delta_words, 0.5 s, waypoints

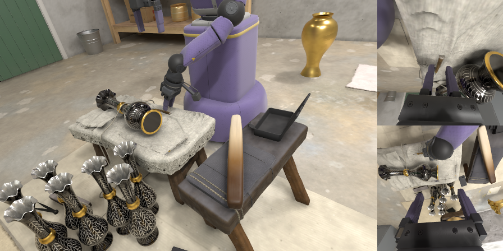R -121 110 648, 0 100 0, 80 0 -60, 68. L -132 403 720, -36 92 13, -54 -9 -84, 22. Camera 699, -8 57 82, 99 13 0

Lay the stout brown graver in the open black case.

R right 0 tipaway 0 L left 9 down 21 away 4 tipaway 0
